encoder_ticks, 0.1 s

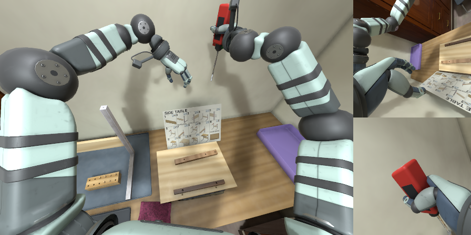R joints 104 28 119 82 50 47 10, 688 -84 715, 72 69 -10, 69 -72 3, 6, tips 16 28 100, 16 50 102, 4 43 101, -10 50 101. L joints 137 9 22 57 -51 -66 -56, 557 38 566, 28 -11 -95, 34 94 0, 51, tips 13 -7 104, 20 -70 105, 5 -71 105, -8 -34 55. Torso joints 831. Base. Head 6 48. Camera 139 4 822, 66 7 -75, 10 -100 0
3228,2365,3405,2984,2613,2584,2158,6,16,28,100,16,50,102,4,43,101,-10,50,101,3609,2154,2302,2701,1463,1292,1409,51,13,-7,104,20,-70,105,5,-71,105,-8,-34,55,831,0,0,2048,2111,2592

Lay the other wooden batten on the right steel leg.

3231,2360,3406,2981,2619,2586,2159,0,20,63,80,17,27,91,4,39,99,-9,45,100,3611,2157,2298,2705,1460,1294,1407,51,13,-7,104,20,-71,105,5,-71,105,-8,-34,55,831,7,-44,1998,2111,2592
